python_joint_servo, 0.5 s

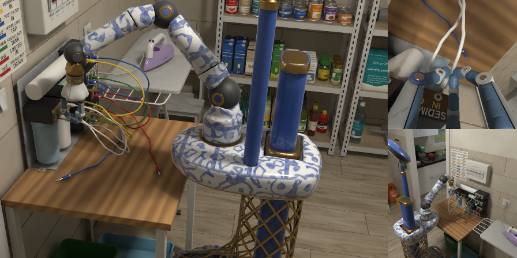R joints 18 39 43 89 148 -60 129, 575 96 220, 8 -1 -100, 8 100 0, 2, tips 0 -12 147, 8 5 145, -2 4 142. Torso joints 582. Base. Camera -91 1597 1075, 14 -87 -48, -98 -18 4
arm.servo_j([0.317, 0.679, 0.757, 1.562, 2.579, -1.041, 2.244])
arm.gripper.move(0.002)
arm.move_thumb(0.000, -0.012, 0.147)
arm.move_index(0.008, 0.005, 0.145)
arm.move_middle(-0.002, 0.004, 0.142)
torso.move(0.582)
base.move(0.000, 0.000, 0.000)

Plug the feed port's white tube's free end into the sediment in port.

arm.servo_j([0.277, 0.727, 0.736, 1.467, 2.564, -1.080, 2.243])
arm.gripper.move(0.000)
arm.move_thumb(0.000, 0.000, 0.141)
arm.move_index(-0.005, -0.002, 0.137)
arm.move_middle(0.004, -0.003, 0.138)
